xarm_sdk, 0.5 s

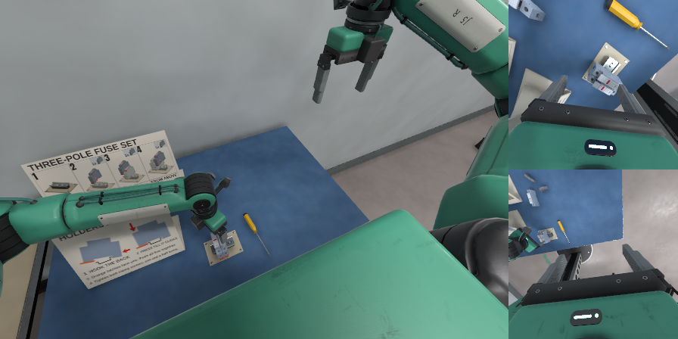R 437 -379 489, 0 0 -100, 0 -100 0, 110. L 421 -16 108, -2 2 -100, -91 -41 1, 98. Base. Camera 125 -33 725, 58 -25 -77, -40 -92 0
right.set_servo_cartesian([436.6, -379.4, 488.8, -179.9, 0.1, 0.0])
right.set_gripper_position(850)
left.set_servo_cartesian([421.3, -16.1, 108.1, 179.5, 1.2, -65.8])
left.set_gripper_position(756)
base.move(0.0, 0.0, 0.0)

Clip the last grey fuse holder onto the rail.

left.set_servo_cartesian([475.7, -25.6, 108.5, 180.2, 0.8, -24.8])
base.move(0.1, -0.1, 0.0)
